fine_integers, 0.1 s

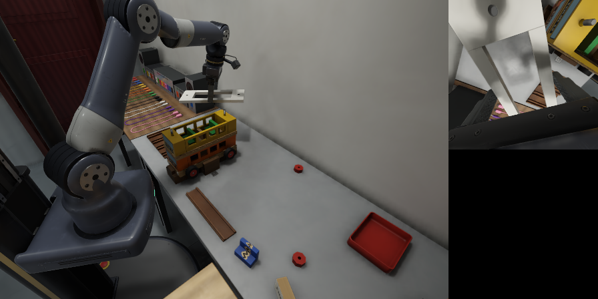R 421 424 221, -12 4 -99, -29 -96 0, 99. Base. Camera 337 -426 594, 12 78 -62, 99 -16 -2
42073,42392,22107,-30853,4493,1910,9917,0,0,0

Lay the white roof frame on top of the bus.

40615,38564,24731,-31344,1949,1992,8968,2,-1,0
